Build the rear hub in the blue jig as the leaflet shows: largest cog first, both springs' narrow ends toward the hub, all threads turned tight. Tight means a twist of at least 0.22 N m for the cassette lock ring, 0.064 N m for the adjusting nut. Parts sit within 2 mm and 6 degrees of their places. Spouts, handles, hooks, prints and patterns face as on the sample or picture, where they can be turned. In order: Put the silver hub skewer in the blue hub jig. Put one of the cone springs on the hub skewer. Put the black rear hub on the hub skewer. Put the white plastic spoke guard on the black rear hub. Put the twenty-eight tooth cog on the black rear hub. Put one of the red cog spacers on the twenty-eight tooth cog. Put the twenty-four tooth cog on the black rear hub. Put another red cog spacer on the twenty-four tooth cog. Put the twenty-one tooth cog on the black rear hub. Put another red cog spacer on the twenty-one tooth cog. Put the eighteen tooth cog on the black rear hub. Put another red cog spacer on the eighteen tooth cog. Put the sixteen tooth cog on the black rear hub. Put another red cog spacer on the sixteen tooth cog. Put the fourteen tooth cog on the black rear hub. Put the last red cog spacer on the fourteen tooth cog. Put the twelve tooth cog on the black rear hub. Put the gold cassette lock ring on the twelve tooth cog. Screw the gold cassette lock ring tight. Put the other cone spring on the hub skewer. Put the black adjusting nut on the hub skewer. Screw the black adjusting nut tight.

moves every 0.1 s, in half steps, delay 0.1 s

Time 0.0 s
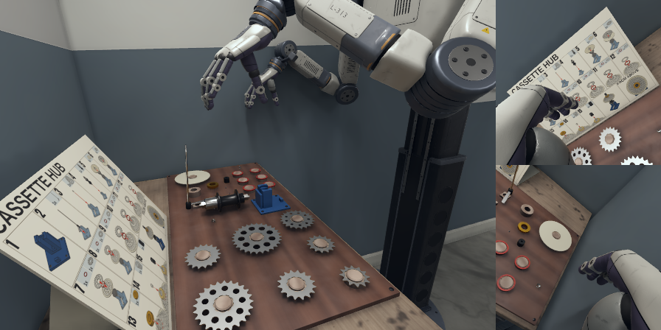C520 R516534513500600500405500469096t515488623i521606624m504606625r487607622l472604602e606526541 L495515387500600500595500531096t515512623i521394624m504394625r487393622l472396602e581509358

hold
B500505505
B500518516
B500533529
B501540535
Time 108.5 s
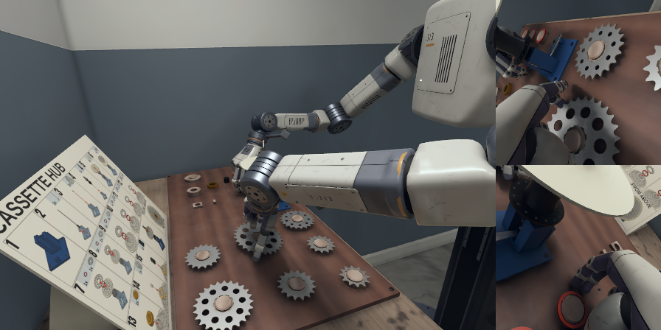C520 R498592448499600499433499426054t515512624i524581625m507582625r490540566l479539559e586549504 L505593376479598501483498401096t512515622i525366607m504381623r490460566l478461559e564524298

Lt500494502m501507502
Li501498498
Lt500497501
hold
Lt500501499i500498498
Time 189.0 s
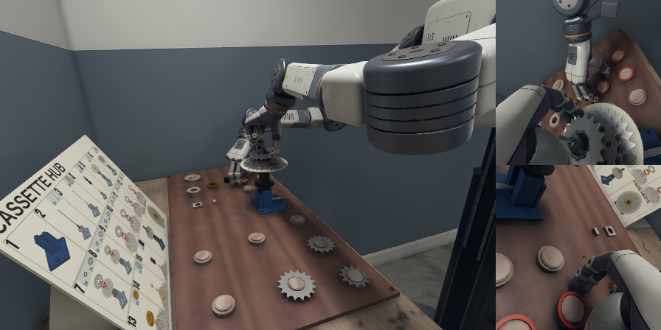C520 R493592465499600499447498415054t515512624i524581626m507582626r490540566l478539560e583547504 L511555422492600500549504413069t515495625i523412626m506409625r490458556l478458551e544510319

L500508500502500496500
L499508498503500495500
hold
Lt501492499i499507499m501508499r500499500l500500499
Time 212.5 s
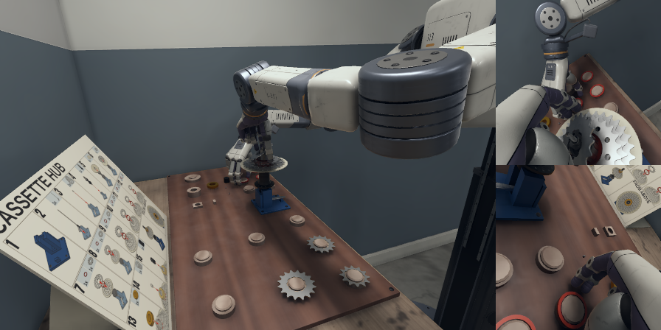C520 R493592465499600499447499415054t515512624i524581626m507582626r490540566l478539560e583546504 L510554421516599507522503403089t515505625i524401625m507401625r490459564l478459558e544512322

Lr500501501
L499500498500502497500
L497500500499504493500r500501501l501501501
L496500501498506486500
L494498502497510481500
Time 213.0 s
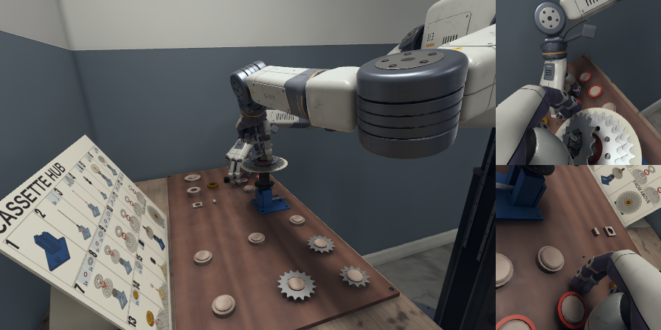C520 R493592465499600499447499415054t515512624i524581626m507582626r490540566l478539560e583546504 L510554421519598506521502402089t515505625i524401625m507401625r490460566l478461559e543512322

L493496501499512480500
L494496502499512477500
L496498501499512477500
L496500501498512478500
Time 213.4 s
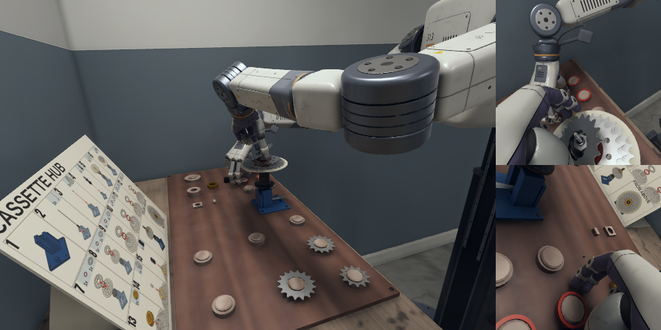C520 R493592465499600499447499415054t515512624i524581626m507582626r490540566l478539560e583546504 L510553421534594503513499401089t515505625i524401625m507401625r490460566l479461560e541513329

L493500501498512478500
L493498501498512478500
L494498502499512480500
L496498501499510483500
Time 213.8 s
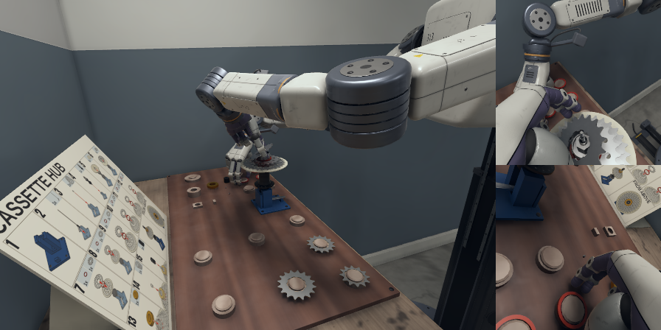C520 R493592465499600499447499415054t515512624i524581626m507582626r490540566l478539560e583546504 L509553421548588498504496400089t515505625i524401625m507401625r490460566l479461560e539513337

L497498500498506488500
hold
L500500500
hold
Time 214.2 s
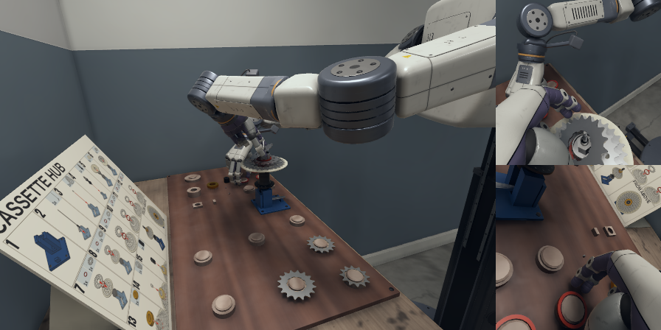C520 R493592465499600499447499415054t515512624i524581626m507582626r490540566l478539560e583546504 L509552421554584496500495400089t515505625i524401625m507401625r490460566l479461560e538513343

hold
L498502501503506500500t500496500i500506500m500506500
L498504501506510501500
L498504501506508501500t500496500i500506500m500505500
Lt500496500i500506500m500505500
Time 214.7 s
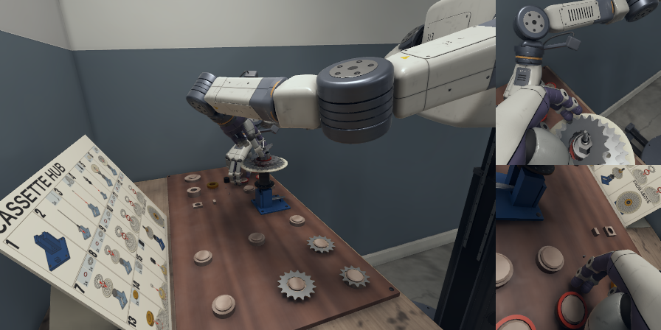C520 R493592465499600499447499415054t515512624i524581626m507582626r490540566l478539560e583546504 L508553421553585496496497400080t515502625i524407625m507406625r490460566l479461560e538513344

Lt500496500i500506500m500505500
Lt500496500i500506500m500505500
Lt500501500i500506500m500505500
Lt500497500i500502500m500501500
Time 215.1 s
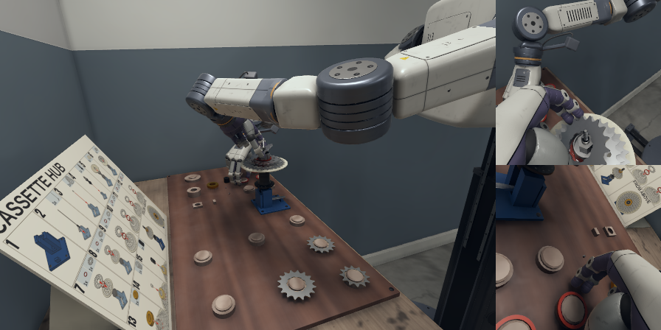C520 R493592465499600499447499415054t515512624i524581626m507582626r490540566l478539560e583546504 L508553421553585496495498400072t515499624i524413625m506411625r490460566l479461560e538514344

Lt500491501i500502501m500502500r500499498l500499498
Lt500489501r500500497l501500497
Li499504500m500504500r500500497l501500497
Li499506500r500500497l501500497
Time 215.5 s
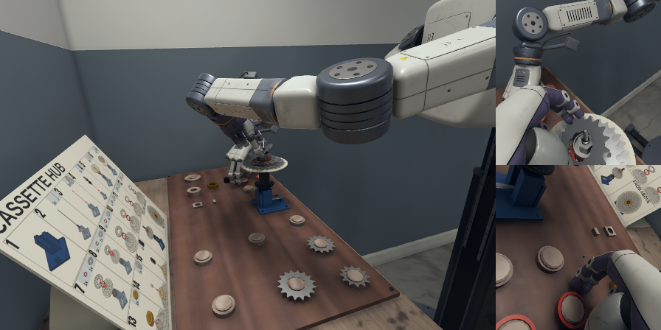C520 R493592465499600499447499415054t515512624i524581626m507582626r490540566l478539560e583546504 L508553421553585496495498400071t515497625i524412626m506410625r490460564l479461557e538514344

Lm500505500r500500497
Lr500500497l500500498
Lr500500497l500500498
hold
Li500505500r500499497l500499498
L500498500
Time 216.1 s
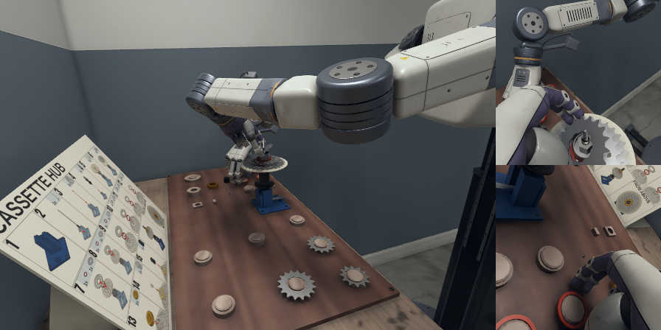C520 R493592465499600499447499415054t515512624i524581626m507582626r490540566l478539560e583546504 L508553421553585496495498400070t515498625i524413626m506411625r490460559l479461554e538514344

L500492500501500502500
L503490500499498506500r500499499l500499499
L504492499500496513500
L506496498501494517500
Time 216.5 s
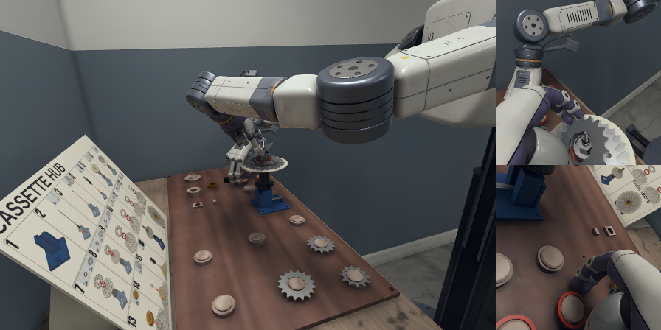C520 R493592465499600499447499415054t515512624i524581626m507582626r490540566l478539560e583546504 L508552422552586496496498400070t515498625i524413626m506411625r490459557l478459552e538513343

L506498498501492520500t501491500r499499499l500499499e505492459
L507498499499492521500
L506498501501492523500
L506498501501492523500
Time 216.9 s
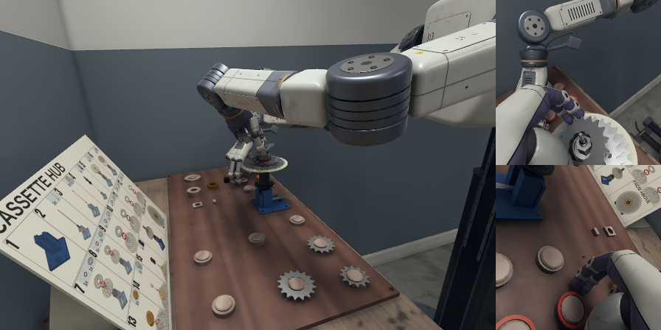C520 R493592465499600499447498415054t515512624i524581626m507582626r490540566l478539560e583546504 L509552421540592498501498400070t515497625i524413626m506411625r490458556l478458551e539512336

L507500499499492521500
L507498499499492521500
L507498499502492522500
L506498501501494523500
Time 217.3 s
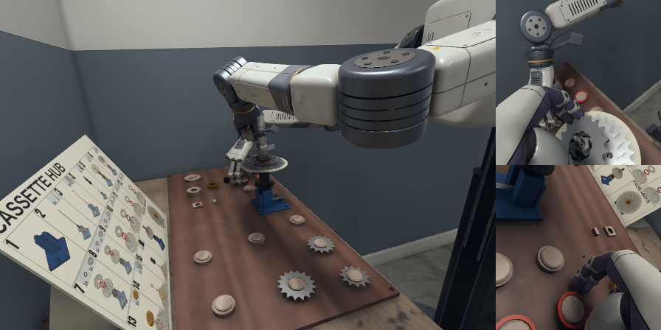C520 R493592465499600499447498415054t515512624i524581626m507582626r490540566l478539560e583546504 L510552421526597500507499400070t515497625i524413626m506411625r489458556l478458551e541511329

L507500499501494523500
L506500501499492521500
L507500499499492521500
L506500501499492521500
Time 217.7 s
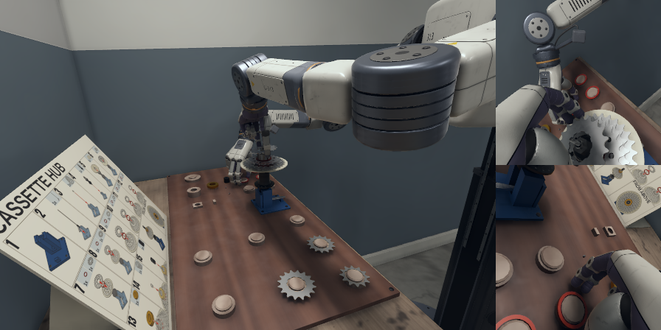C520 R493592465499600499447498415054t515512624i524581626m507582626r490540566l478539560e583546504 L511552421510600502512501401070t515497625i524413626m506411625r489458556l478458551e542510323

L507500499501492523500e506490479
L507500499501492520500
L506500501501494517500
L503500500500496513500
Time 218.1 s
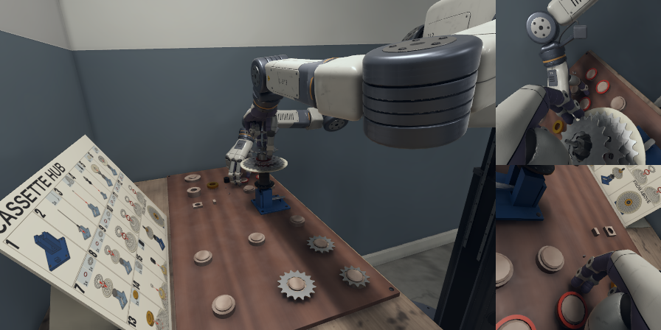C520 R493592465499600499447498415054t515512624i524581626m507582626r490540566l478539560e583547504 L511552421495600502517503401070t515497625i524413626m506411625r489458556l478458551e544509319

hold
hold
hold
L500502500501498502500
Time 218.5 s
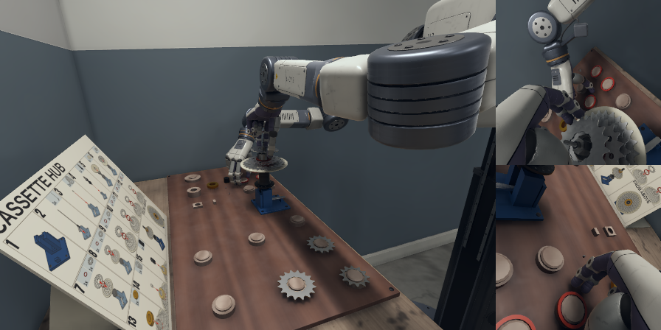C520 R493592465499600499447499415054t515512624i524581626m507582626r490540566l478539560e583547504 L512552421489599502519504402070t515497625i524413626m506411625r489458556l478458551e544509318

L498504501500496503500
L500504503500496503500
L500504503500496503500
L501506502
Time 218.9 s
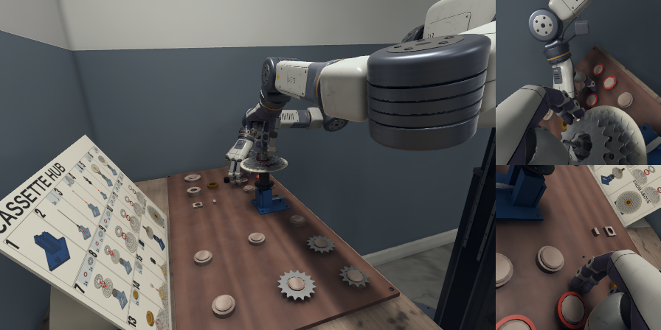C520 R493592465499600499447499415054t515512624i524581626m507582626r490540566l478539560e583547504 L511552422487599502521505402070t515497625i524413626m506411625r489458556l478458551e544509318

L500508500500498503500
L499508498
L496506498
L496504498500500497500
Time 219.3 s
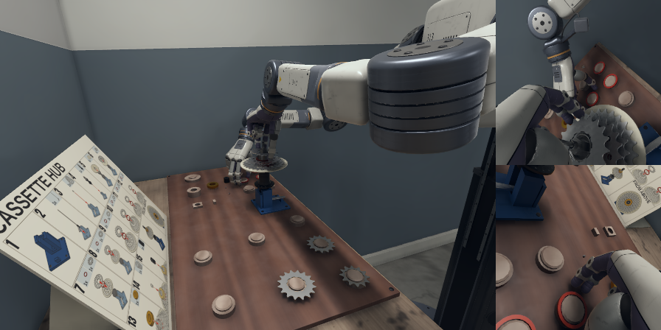C520 R493592465499600499447499415054t515512624i524581626m507582626r490540566l478539560e583547504 L511554422486599502522505403070t515497625i524413626m506411625r489458556l478458551e544510318

hold
L497500500500500497500
L500500500500500497500
L500500500502500496500
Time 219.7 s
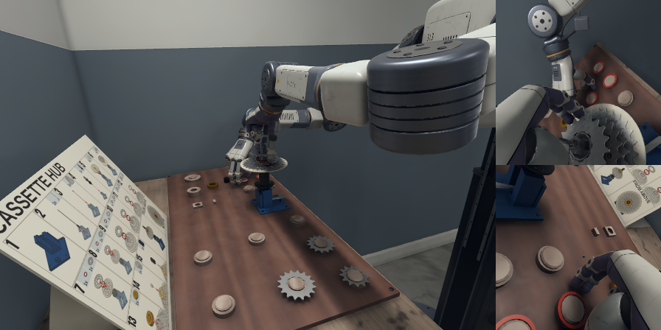C520 R493592465499600499447499415054t515512624i524581626m507582626r490540566l478539560e583547504 L511554422488599502522505403070t516498625i524413626m506411625r489458556l478458551e545510318

L500502500
L497502500500500497500
L500500500500500497500
L500500500502500496500
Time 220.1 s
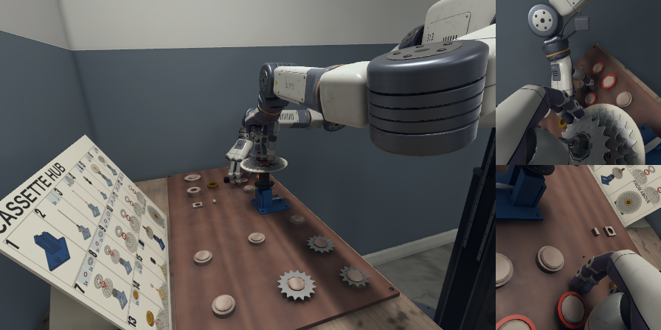C520 R493592465499600499447499415054t515512624i524581626m507582626r490540566l478539560e583547504 L511555422490599503522505403070t516498625i524413626m506411625r489458556l478458551e545510318

hold
L499502498500500497500
L500500500500500497500
Li498505499r500499500
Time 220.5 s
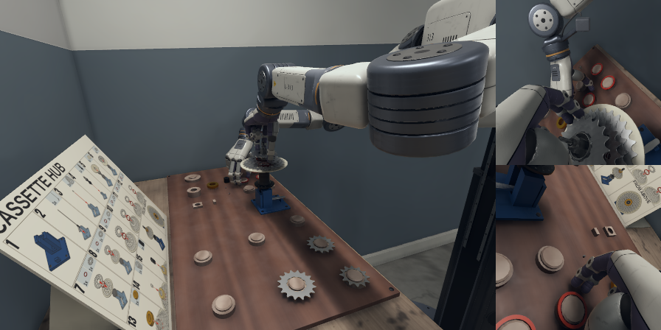C520 R493592465499600499447499415054t515512624i524581626m507582626r490540566l478539560e583547504 L511555422492600503522505403070t516497625i524413626m506411626r489458556l478458551e545511318

hold
hold
hold
L499502498500500497500
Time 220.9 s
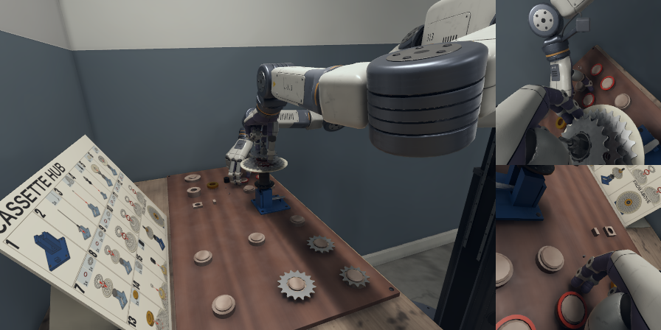C520 R493592465499600499447499415054t515512624i524581626m507582626r490540566l478539560e583547504 L511555422493600504522505403070t516498625i523413625m506411626r490457556l478458551e545511319

hold
L499506498502500496500
L500508500
L500508500500500497500
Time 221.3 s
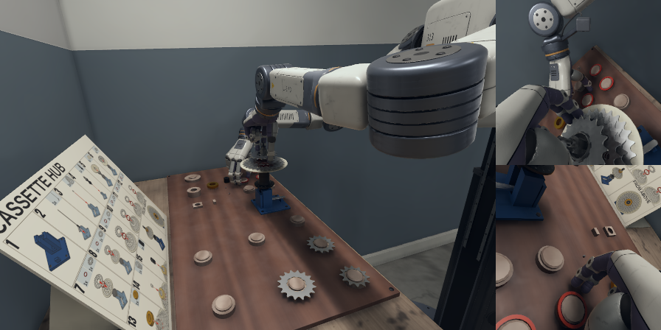C520 R493592465499600499447498415054t515512624i524581626m507582626r490540566l478539560e583547504 L511556422495600504522505403070t516497625i523413625m506411626r490457556l478458551e545511319

Lt499491500m501504499
hold
hold
hold
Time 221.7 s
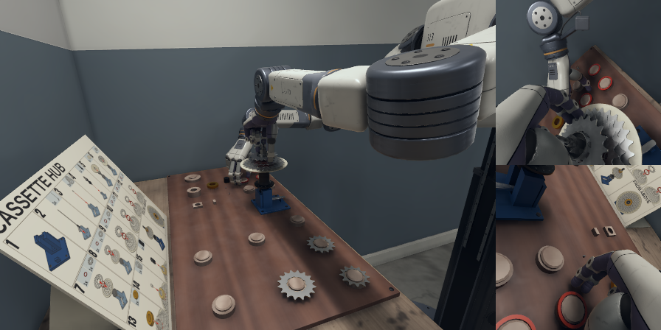C520 R493592465499600499447499415054t515512624i524581626m507582626r490540566l478539560e583547504 L511556422496600504522505403070t515497624i523413625m507411625r490457556l478458551e545512319

Lt500496500i500502500m500502500
Lt501500500i500501500m499500500
Lt500502500i500498500m500498500
Lt500504500i500496500m500496500
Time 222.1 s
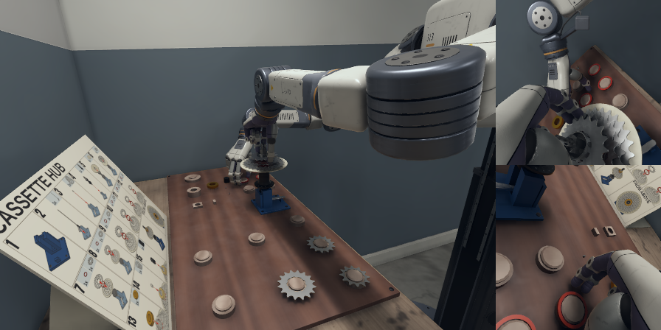C520 R493592465499600499447499415054t515512624i524581626m507582626r490540566l478539560e583547504 L511556422496600504522505403072t515499624i523413625m507410625r490457556l478458551e545512319

Lt500507500i500489500m500492500r500501502l500501501
Lt500507500i500491500m500494500r500502504l501502505
Lt500503500i500495500r500501503l500501503
Lt500498500r500501506l501502506
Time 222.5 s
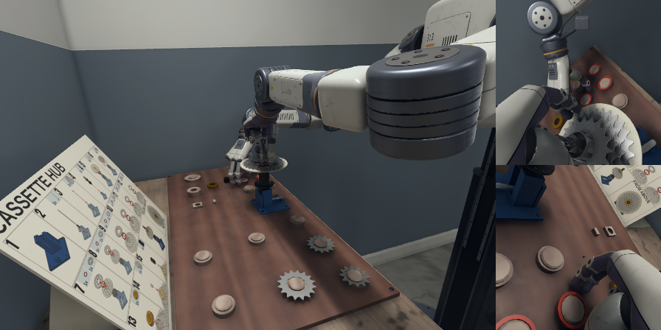C520 R493592465499600499447499415054t515512624i524581626m507582626r490540566l478539560e583547504 L511556422496600504522505403088t515506624i523402625m507403625r490459559l478460554e545512319

Ll501501504
Lr500501505l501501504
Lr500500502
Lr500500502
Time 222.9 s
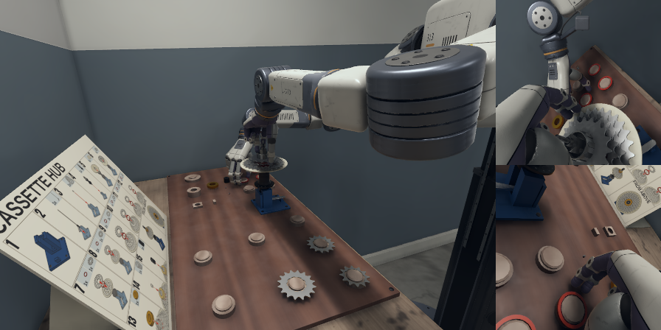C520 R493592465499600499447499415054t515512624i524581626m507582626r490540566l478539560e583547504 L511556422496600504522505403085t515503624i523402625m507403625r490460565l479461559e545512319

Ll500500501
Rt500505500i500495500m500495500 L500496500
L500482500
Ri500494500m500495500 L499460498
Rt500504500i500494500m500494500 L496438493500494500500e495464494
Rt500504500i500494500m500494500 L492428484500488500500
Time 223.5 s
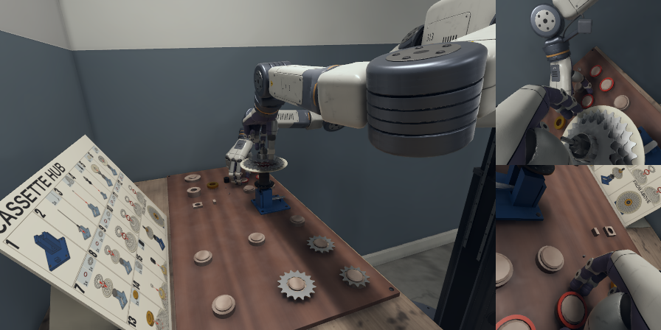C520 R493592465499600499447499415045t515517625i524576626m507577626r490540566l478539560e583547504 L511553421496600504522505403085t515503624i523402625m507403625r490460566l478461560e544510319

Rt500504500i500494500m500494500 L485454466500476500500
Rt501500500m500497500 L478492448500466500500
Rt501504499i499498499m500498499r500500499l501500499 L478518440502460499500
Rr500500497l501500498 L481524440502458499500
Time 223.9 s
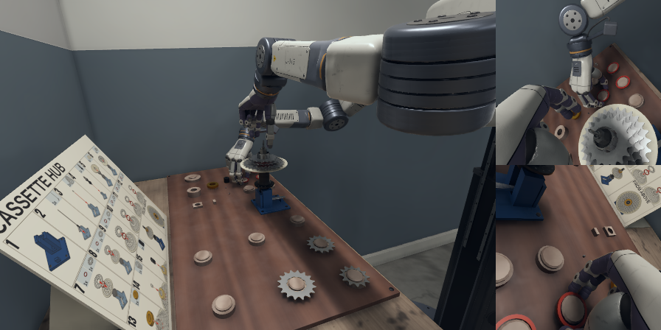C520 R493592465499600499447498415039t515518625i524571626m507572626r490540566l478539560e583546504 L508544415495600503537505407085t515503624i523402625m507403625r490460566l478461560e546505314

L485524442500458500500
Rm500499500r500500497l500500498 L489524444500460500500
L492526444500460500500
L495528441502458499500
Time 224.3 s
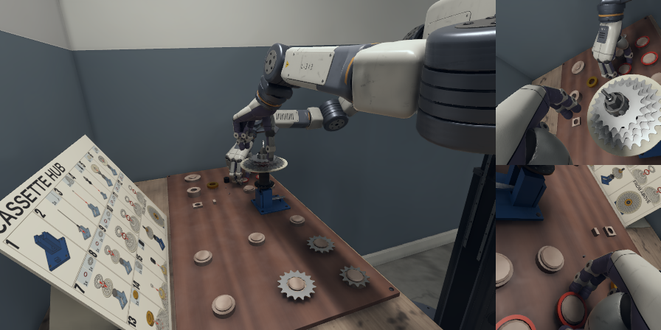C520 R493592465499600499447498415038t515518624i524571625m507572625r490540563l479539557e583546504 L505549403495600503562506422085t515503624i523402625m507403625r490460566l478461560e551507305

L498528442500458497500
Rt499504500i500498500r500501499l500501499 L502528443499460498500e524504472
L505528446500460500500m499500500
R500498500 L506530445500458500500
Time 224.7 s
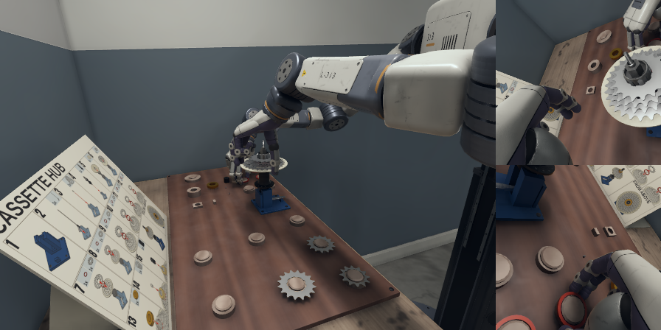C520 R493592465499600499447498415038t515519624i524572625m507572626r490540562l479539556e583546504 L504554392495600502582505443085t515503624i523402625m507403625r490460566l478461560e557509299

R500490500 L508532444500458500500
R500478497 L511532444500458500500
R505456488500504500500 L514534444500460497500
R511436473500508500500 L515534446500460497500
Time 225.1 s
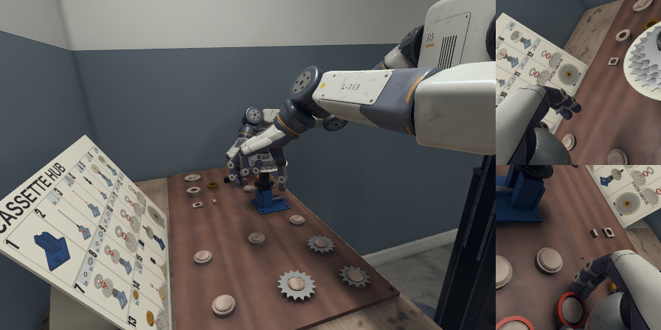C520 R493590464499600499447499415038t514519625i524572626m507572626r490541562l478540556e583546504 L505560380495600501595505469085t515503624i523402625m506403625r490460566l478461560e562511294

R517418457500512500500 L516534445500458500500
R519408448500516500500 L519534445500458500500
R521404444500516500500 L521534444500460500500
R522404442499516498500 L522536445499460498500e518506487
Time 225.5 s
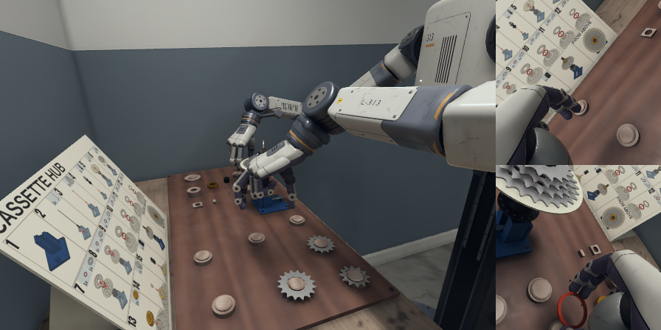C520 R496575457499600499440498420038t514519625i524571626m507572626r490541562l478540556e583545506 L509567369495600500600505497085t515503624i523402625m506403625r490460566l478461560e567514291

R524406438499516498500 L522536445499460498500
R526406437499518498500 L520536446500458497500
R526412434500518500500 L522536445502458499500
R528416430500518500500t501504500m499498499 L521536444500458500500
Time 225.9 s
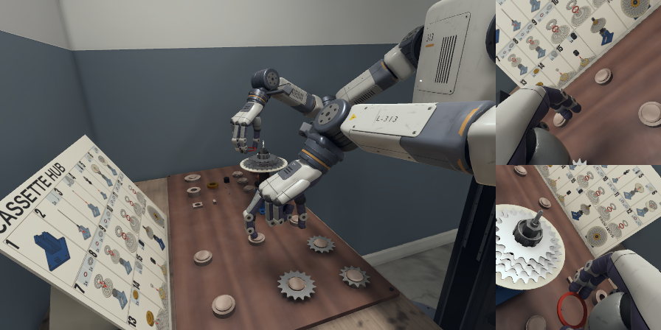C520 R501556445499600499431498428038t514519625i524571626m507572626r490541562l478540556e578542504 L513575358497600499597504526085t515503624i523402625m506403625r490460566l478461560e571516288

R530428420500520500500 L521538444499460498500
R533446415500520497500 L520540449499462498500
R530490423500516497500 L515544462500472500500
R524532438500510500500 L509544477500482500500
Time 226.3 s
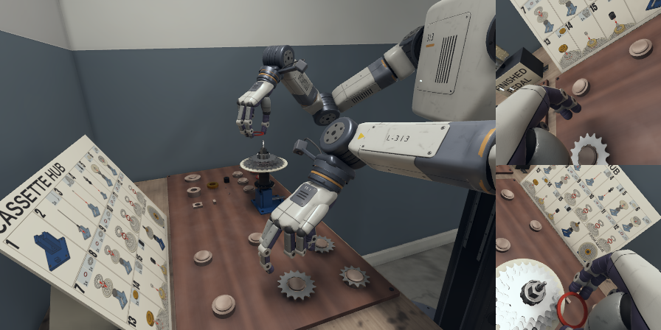C520 R506541430499600499422498438038t514519625i524572626m506572625r490541562l478540556e571539496 L517582347497600498586503552085t515503624i523402625m506403625r490460566l478461560e575518286

R513556466500506500500 L504530489
R504554489
R500534500 L500500503500500500500
hold
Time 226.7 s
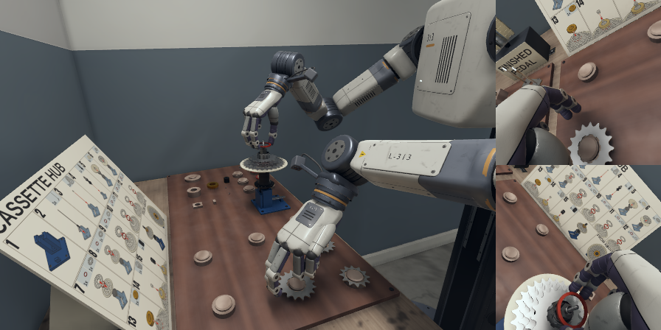C520 R510549421499600499419499442038t515519625i524572626m506572625r490541562l478540556e573544492 L519588343497600498581503558085t515503624i523402625m506403625r490460566l478461560e577520286

L500500500
hold
hold
R500506500 L500510500t500496501i500503501m500502501
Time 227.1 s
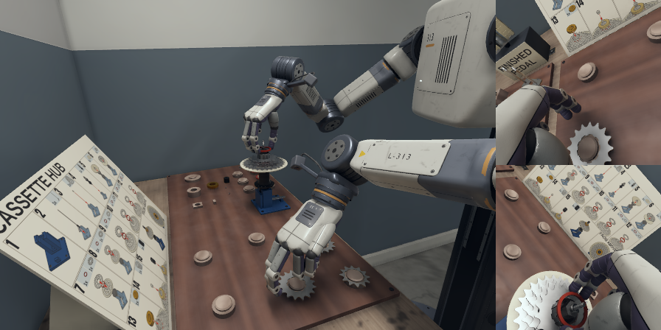C520 R510551421499600499419499442038t515519625i524572626m506572625r490541562l478540556e574544492 L519588344497600498581503558085t515503624i523402625m506403625r490460566l478461560e576520286

R499510498500500497500 L500520500t500495501i500504501m500502500r500500498l501500498e495500504
R499512498 L501524502t500497500i500503500r500501500l501500500
R499510498 L500520500t500498500i500502500r500500499l501500499
R502512499 L500514500t500498500m500501500r500500498l500499498
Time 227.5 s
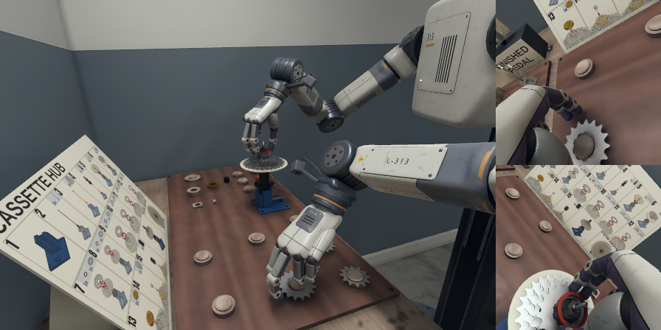C520 R509552421500600499419500442038t515519625i524572626m506572625r490541562l478540556e574545491 L519591344497600498581503558079t515499625i523406626m506405625r490460565l479461559e576521287

R502512499 Lt500499500i500501500m500502500r500500501l500500501
Lt500498500i500502500m500503500r500500499l500500499
Lt500499500i500501500m500501500r500500502l500500501
Lt500502500i501500500l500500501
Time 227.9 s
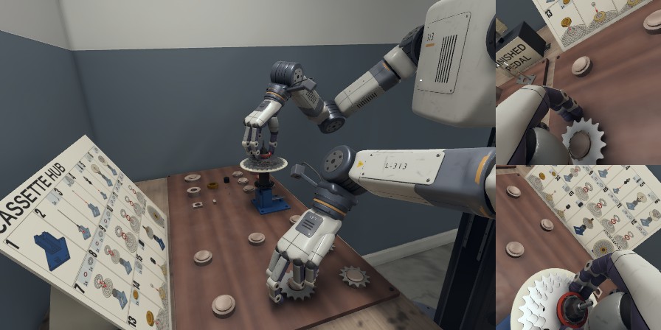C520 R510554421500600499419500442038t515519625i524572626m506572625r490541562l478540556e575546492 L519593344497600498581503558075t515498625i523408625m506407625r490460565l479461559e576521287

hold
Rt499504499m501499500
Rt500502500i500499500m500499500 Lt500497500i500505500m500505500
Rt501500500i500499500m499500500
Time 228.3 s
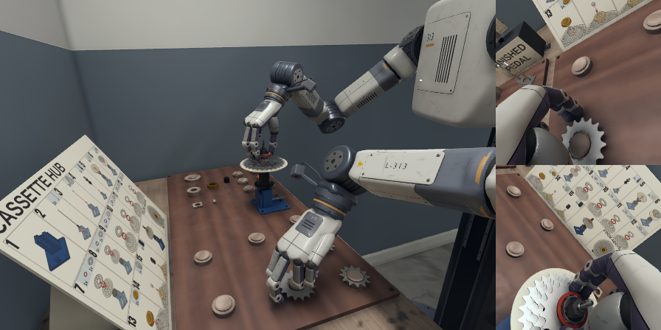C520 R510554421500600499419500442038t514519625i524572626m506572625r490541562l478540556e575545492 L519593344497600498581503558077t515499625i524408625m506407625r490460566l478461560e576521287

Rt501498500i500502500m499502500 Li500505500m500505500
Rt500496500i500505500m500504500 Lt500497500i500505500m500505500
Rt500492500i500511500m501508500r500500501l500500501 Lt500497500i500505500m501505500
Rt500495500i500508500r500500502l500500502 Li500505500m501505500
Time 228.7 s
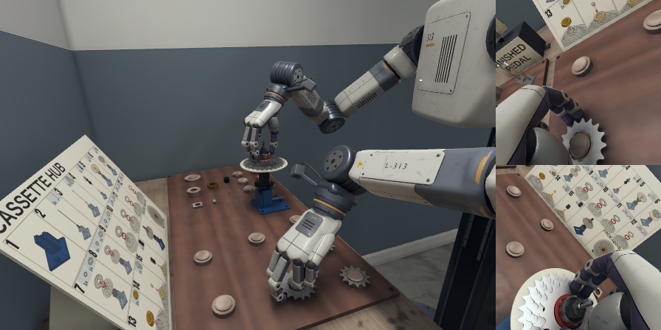C520 R510554421500600499419500442045t515516625i524575626m505575626r490541562l478540556e575545492 L519593344497600498581503558066t515495625i524415625m506414625r490460566l478461560e576521287

Lt500502500i500505500m501500500
Rm500502500r500500502l500500502 Lt500499500i500501500m500501500
Rr500500502 Lt500493500i499502500m499503500r500500498l501500498
Rt500501500 Lt500491500i499503500m499504500r500500497
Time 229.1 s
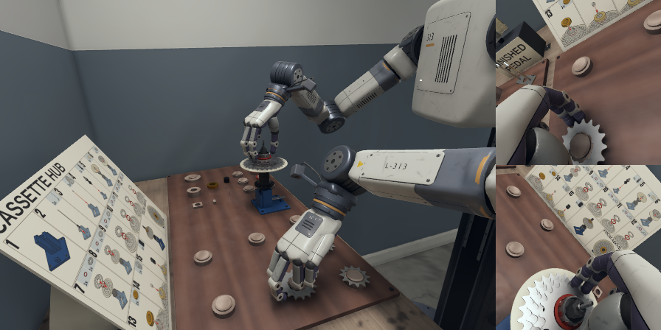C520 R510554421500600499419500442055t515512625i524582626m506581626r490541564l478540558e575545492 L518593344497600498581503558065t515496625i524417626m507415625r490460566l478461560e576521287

Rr500500502l501499501 Li499505500m500505499l501500497
Li500506500m500506499r500500497
Lt500493500r500500497l501500497
Lt500492500r500500497
